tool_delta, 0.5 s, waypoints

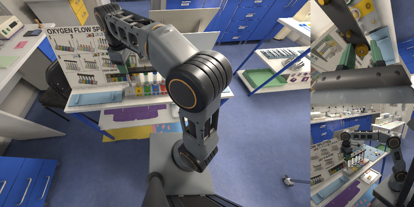R -142 331 399, 0 100 0, -19 0 -98, 36. Base. Camera 495, 0 86 52, 100 0 0

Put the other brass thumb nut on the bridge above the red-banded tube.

R549486466500500474506 B500500500
